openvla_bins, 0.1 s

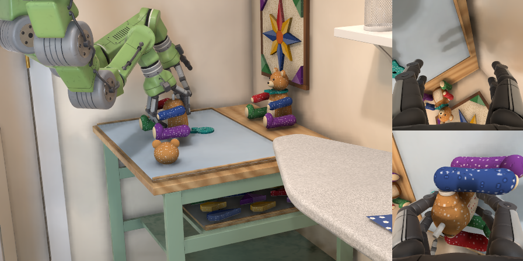R -66 -43 1944, 37 83 43, -84 49 -23, 64, tips 19 -39 145, 18 41 147, -18 42 146, -18 -41 147. L -40 -163 2171, 42 70 58, 1 -64 77, 126, tips 18 74 147, 18 -74 147, -18 -74 147, -18 74 147. Base. Camera 577, -4 -96 -28

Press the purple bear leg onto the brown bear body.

128 131 129 128 128 128 98 128 128 128 128 128 128 128 128 128 128 128 128 128 128 128 128 128 128 255 128 128 128 128 128 128 128 128 128 128 128 128 128 128 128
